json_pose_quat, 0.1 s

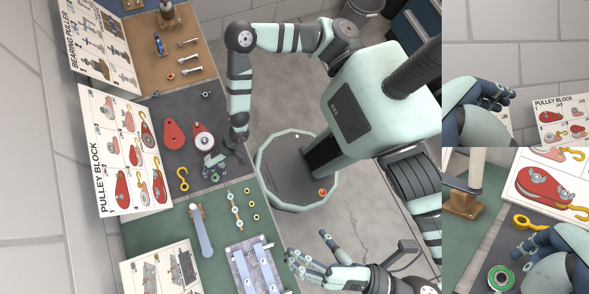R 524 -4 27, 8 50 -86, 98 -18 -1, 30, tips 13 10 105, 13 68 105, 5 37 63, -9 34 56. L 406 261 405, 31 -80 -52, -91 -8 -41, 81, tips 13 10 103, 18 -89 104, 3 -89 105, -11 -90 102. Base. Camera 569 171 957, -10 -28 -95, -95 32 1
{"right": {"position": [0.524, -0.004, 0.027], "rotation": [0.173, -0.740, -0.618, -0.200], "gripper": 0.030, "thumb": [0.013, 0.010, 0.105], "index": [0.013, 0.068, 0.105], "middle": [0.005, 0.037, 0.063], "ring": [-0.009, 0.034, 0.056]}, "left": {"position": [0.406, 0.261, 0.405], "rotation": [0.169, 0.574, -0.656, 0.459], "gripper": 0.081, "thumb": [0.013, 0.010, 0.103], "index": [0.018, -0.089, 0.104], "middle": [0.003, -0.089, 0.105], "ring": [-0.011, -0.090, 0.102]}, "base": [0.000, 0.000, 0.000]}

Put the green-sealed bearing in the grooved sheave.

{"right": {"position": [0.525, -0.004, 0.015], "index": [0.013, 0.069, 0.105], "middle": [0.005, 0.036, 0.062]}, "left": {"position": [0.405, 0.261, 0.405], "rotation": [0.168, 0.574, -0.657, 0.460]}}
